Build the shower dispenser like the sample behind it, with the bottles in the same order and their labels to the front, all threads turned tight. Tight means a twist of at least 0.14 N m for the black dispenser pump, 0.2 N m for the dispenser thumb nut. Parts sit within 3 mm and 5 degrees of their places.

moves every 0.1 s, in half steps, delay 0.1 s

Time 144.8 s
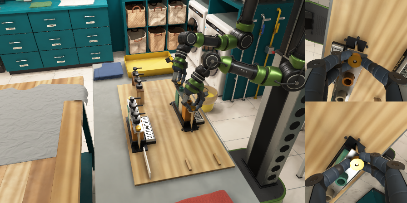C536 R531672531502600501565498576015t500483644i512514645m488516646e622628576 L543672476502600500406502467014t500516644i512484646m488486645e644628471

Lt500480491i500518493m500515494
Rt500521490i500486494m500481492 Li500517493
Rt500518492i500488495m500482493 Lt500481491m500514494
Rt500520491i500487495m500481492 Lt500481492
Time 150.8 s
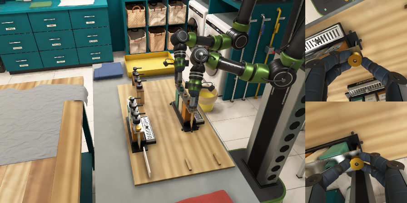C536 R532672530500600500506500600014t500483643i512513645m488515645e615628574 L543672476500600500465501406016t500516644i512482646m488485645e633627474

R502496500500606502500t500522490i500483493m500482493 L504496498500632502500t500479490i500521491m500516493
R502496500500606502500t500525488i500481491m500480491 L504496498500632502500t500477488i500523490m500517492
R500496500500602502500 L502496498500626504500t500476487i500525489m500518492
R500496498500574504500 L500496496499592506500t500476488
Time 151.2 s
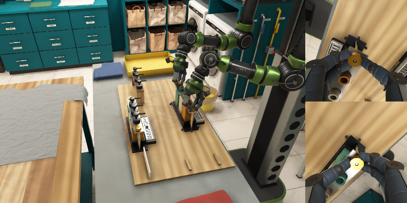C536 R532672531501600500565499576013t500483643i512513645m488515645e623628576 L543672476502600501408502460014t500515643i512482646m488486645e644628471

L500496496499554506500
Rt500522490i500482493m500482492
R502496500500506502500t500516494i500487495m500486495 Li500523490m500517493
Rt500517493i500486494m500485494
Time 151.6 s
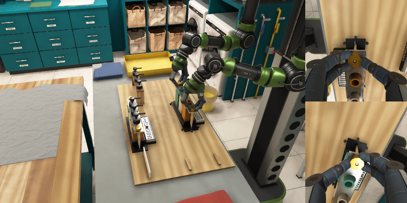C536 R532672531500600500581500558013t500483643i512513645m488515645e624629577 L543672476500600500401500490013t500515643i512483646m488486645e646629470

Rt500520491i500484493m500483493
Rt500517493i500487495m500486495 Lt500483492i500517493m500512495
R502498498500502500500t500506498i500495498m500495498 Lt500494498i500506498m500504499
R502498498500496500500t500499500i500501500m500501500 L504496497500498500500t500501500i500499500m500499500
R504498498500470500500t500498500i500502500m500502500 L504496497500478500500t500502500i500498500m500498500
R504498498500438500500t500497500i500503500m500503500 L502496496500454500500t500502500i500497500m500497500
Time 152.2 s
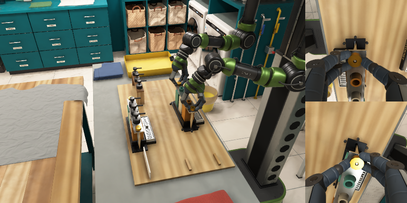C536 R532671531500600500582500557016t500482644i512515646m488516646e624629577 L543672476500600500400500490016t500517644i512482646m488486645e646628470

R504498498500414500500 L502498496500434500500
R502498498498402500500 L502498498500424500500
R502498498498396500500t500499500 L502498498500420502500t500500499m500500499
R500498500498400500500 L500498500498422502500
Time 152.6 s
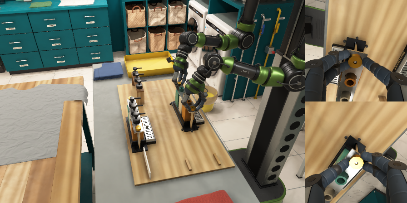C536 R532672530500600501554499584022t500479644i512517646m488519646e621628576 L543671475501600500408501461022t500520644i512480646m488482646e644628471

R500498500498426502500t500501500 L500498500498444502500
Rt500502500
L502498500500486500500t500499500
Rt500500502i500498501m500497501 Lt500501502i500503500m500497501
